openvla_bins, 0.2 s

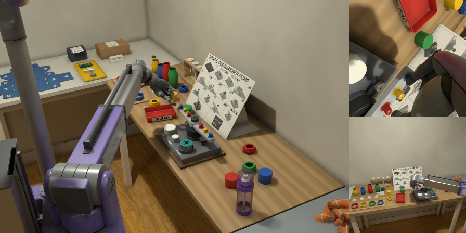R -11 -62 1804, 72 67 -17, 19 5 98, 27, tips 15 16 122, 15 79 123, 7 37 86, -8 31 78, -18 32 70. Base. Camera 1856, -5 -86 -50

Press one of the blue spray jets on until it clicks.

122 128 131 101 101 106 73 128 128 128 128 128 128 128 128 128 128 128 128 128 128 128 128 128 128
